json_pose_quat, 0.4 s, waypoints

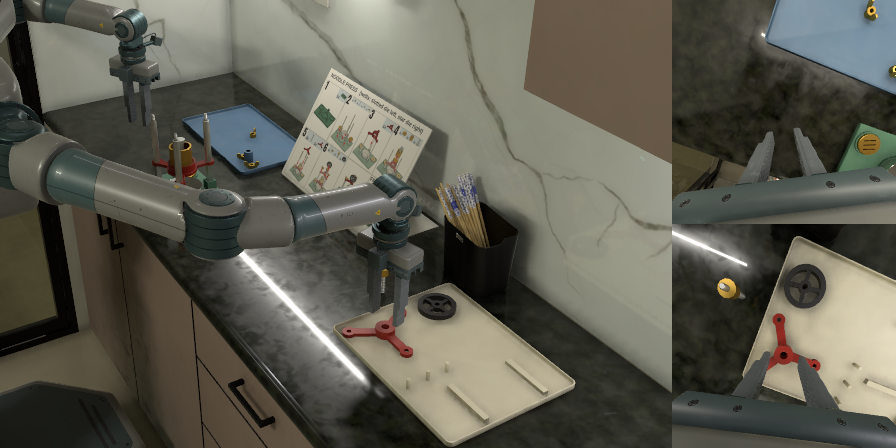R 623 -643 58, 0 0 -100, 24 -97 0, 51. L 518 361 96, 0 1 -100, 49 -87 0, 37. Base. Camera -241 -1807 1140, 46 72 -52, 85 -53 1
{"right": {"position": [0.623, -0.643, 0.058], "rotation": [0.002, -0.993, -0.121, -0.001], "gripper": 0.051}, "left": {"position": [0.518, 0.361, 0.096], "rotation": [0.003, -0.967, -0.254, -0.002], "gripper": 0.037}, "base": [0.000, 0.000, 0.000]}

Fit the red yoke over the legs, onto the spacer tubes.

{"right": {"position": [0.623, -0.642, 0.025]}, "base": [0.000, 0.000, 0.001]}
